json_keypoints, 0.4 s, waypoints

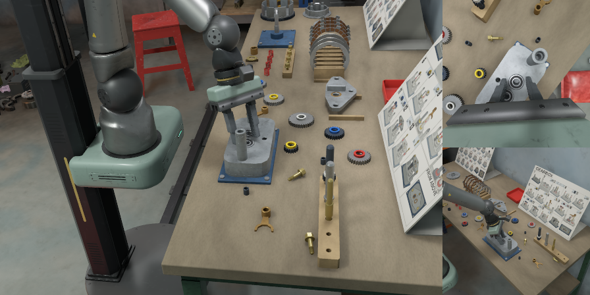R 388 -166 66, 20 -25 -95, -77 -64 0, 41. Camera 550 -1071 638, -20 81 -55, 98 18 -9
{"arm": {"points": [363.9, -136.8, 179.3, 411.7, -146.9, 65.5, 365.1, -185.7, 65.5]}}

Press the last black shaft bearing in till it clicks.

{"arm": {"points": [385.3, -162.2, 183.5, 412.7, -147.7, 63.6, 366.1, -186.5, 63.7]}}
